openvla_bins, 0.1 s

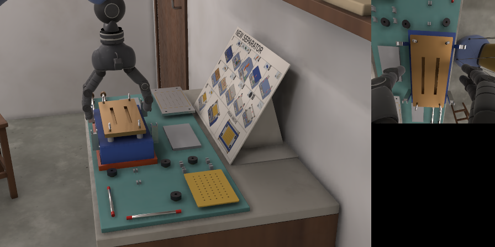R -181 -43 1362, 2 91 40, -98 11 -19, 134, tips 0 -79 177, 15 77 178, -15 78 178. Base. Camera 650, -2 -91 -41

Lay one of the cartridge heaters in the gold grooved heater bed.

129 130 117 128 128 128 198 128 129 128 128 125 128 128 126 128 128 128 128
